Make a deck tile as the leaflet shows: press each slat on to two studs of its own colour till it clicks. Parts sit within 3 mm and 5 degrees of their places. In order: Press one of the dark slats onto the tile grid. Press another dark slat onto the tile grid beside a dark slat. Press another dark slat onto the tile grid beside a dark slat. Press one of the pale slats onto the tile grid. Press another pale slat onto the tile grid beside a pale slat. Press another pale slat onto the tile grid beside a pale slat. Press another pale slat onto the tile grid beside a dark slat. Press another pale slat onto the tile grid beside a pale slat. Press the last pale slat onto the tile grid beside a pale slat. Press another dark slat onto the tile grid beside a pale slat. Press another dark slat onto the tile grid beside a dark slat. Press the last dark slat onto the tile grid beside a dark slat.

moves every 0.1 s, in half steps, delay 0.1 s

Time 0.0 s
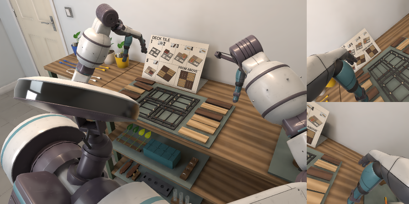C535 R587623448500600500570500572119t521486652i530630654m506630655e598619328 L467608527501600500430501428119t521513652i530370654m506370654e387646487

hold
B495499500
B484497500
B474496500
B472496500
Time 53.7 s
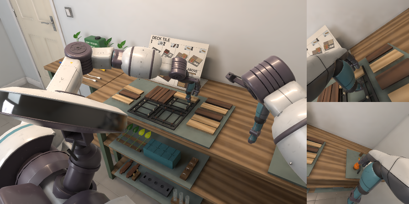C535 R580613378501600500586499551119t521486652i530630654m506630655e592605264 L544663501503600504442505419051t522478654i530407655m506406654e412590479

L539502401e553490489
L538504404502498499500e554486486
L535508409504500499500e556490486
L530512423e549498488
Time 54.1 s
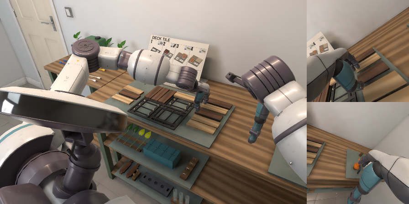C535 R580612378501600500586499551119t521486652i530630654m506630655e592605264 L551663483505600506442508419050t522477654i530407655m506406654e423587477

L521514443502500499500e537504492
L511514469e523504494
L506508487e511498496
L503504497e500498500
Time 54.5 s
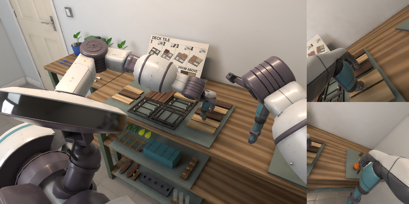C535 R580613378501600500586499551119t521486652i530630654m506630655e592606264 L557666468505600508443510418050t522477654i530407655m506406654e431587475

hold
hold
hold
hold
L499510498
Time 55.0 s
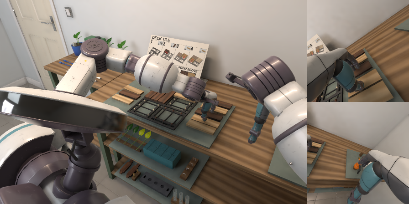C535 R580613378501600500586499551119t521486652i530630654m506630655e592605264 L557667467505600508443510419050t522477654i530407655m506406654e431587475

L499520498
L500522500
L498514501
L492508490
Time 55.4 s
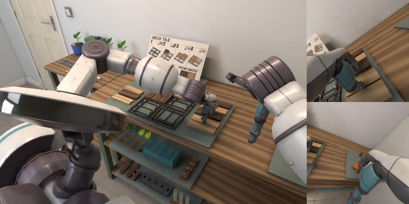C535 R580613378501600500586499551119t521486652i530630654m506630655e592605264 L557670467505600508443510419050t522477653i530407655m506406654e432588475

L486508482
L481508475503500497500t499502500
L481506473505500496500t499503500e494494500
L485504480
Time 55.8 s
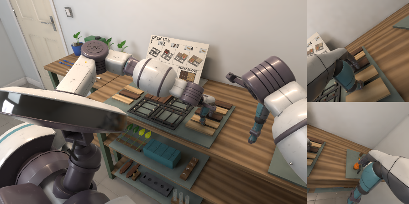C535 R580613378501600500586499551119t521486652i530630654m506630655e592605264 L555670464506599509443511419048t522475653i530407655m506406654e431589476

L492502490502500499500t499505500
L499500496502500499500
L499496498t500505500
L499490498t500505500
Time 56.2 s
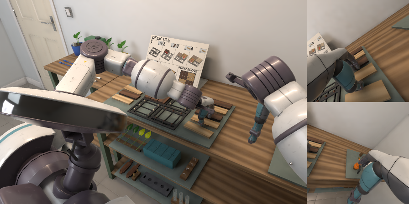C535 R580613378501600500586499551119t521486652i530630654m506630655e592606264 L553670462508599511443513419049t521476653i530407655m506406654e430588476

L498484494
L490486482496500501500t500500501
L479490469493500504500t500498500
L469494457490500508500e491488499
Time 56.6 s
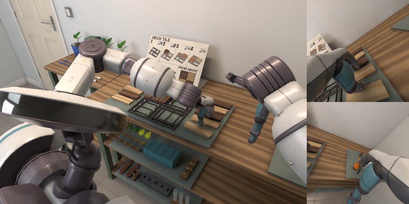C535 R580613378501600500586499551119t521486652i530630654m506630655e592606264 L552668460507599510443512419053t521480653i530407655m506406654e429587476

L465498450488500508500t500498500e491482497
L471498457490500508500e495488497
L480500471494500506500
L492500488
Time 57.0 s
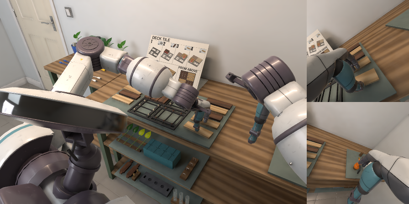C535 R580613378501600500586499551119t521486652i530630654m506630655e592606264 L545668450503600503443504418051t521478653i530407655m506406654e427585475

L497502497
L500500500
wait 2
L498500501500504500500
L497500503498508501500
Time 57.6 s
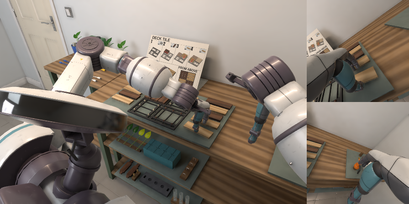C535 R580613378501600500586499551119t521486652i530630654m506630655e592606264 L544668449501600502443502418050t521477653i530407655m506406654e427585475

L495502504498512501500
L495502504498514501500
L494504502498512501500
L496506501
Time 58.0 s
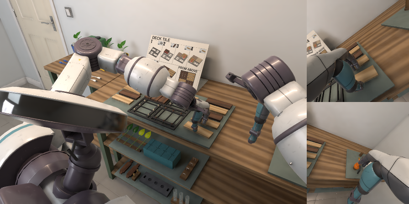C535 R580613378501600500586499551119t521486652i530630654m506630655e592606264 L544668449501600501437501422050t521477653i530407655m506406654e424586476

hold
L500504500
L501506502
L500512500
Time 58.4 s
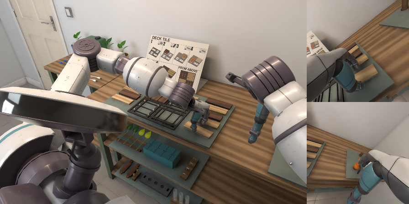C535 R580613378501600500586499551119t521486652i530630654m506630655e592606264 L543669449501600500434500424050t521477653i530407655m506406654e423586477

L499518498
L497520497e503506501
L499516498e506498498
Le506500498
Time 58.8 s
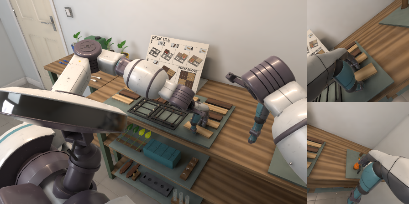C535 R580613378501600500586499551119t521486652i530630654m506630655e592606264 L543671449500600500434500424050t521477653i530407655m506406654e423588477

L499500498
L495500497
L495502497502500499500
L497506499
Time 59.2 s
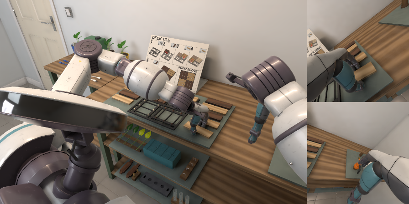C535 R580613378501600500586499551119t521486652i530630654m506630655e592605264 L543673449500600500435500424050t521477653i530407655m506406654e424588477

L499508498502500499500
L502508499
hold
Lt501500500
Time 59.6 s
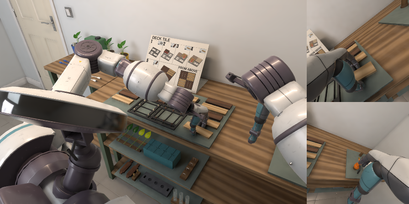C535 R580613378501600500586499551119t521486652i530630654m506630655e592605264 L542673448501600501434502424051t520478653i530407655m506406654e424588477

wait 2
Lt501496500i500504500m500503500
Lt501493500i500505500m500507500
Lt501490500i500505500m500506500
Lt501494500i500499500m500505500
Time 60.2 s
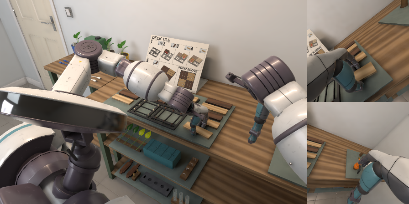C535 R580613378501600500586499551119t521486652i530630654m506630655e592605264 L542673448501600501434501425046t520477653i530410655m506411655e424589477

Lt501494500m500505500
Lt501497500i500501500m500501500
Lt501492498i500506499m500501499
Lt502487498i500509499m500502499
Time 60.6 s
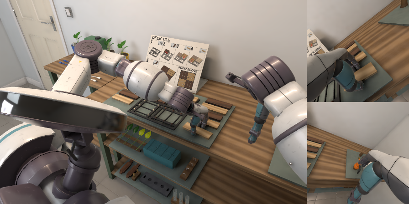C535 R580613378501600500586499551119t521486652i530630654m506630655e592605264 L542673448501600501434501425044t520476654i530410655m506413655e424588477

Lt502485497i500508498m500503499
hold
L501500504m500503499
L501490504t502486498
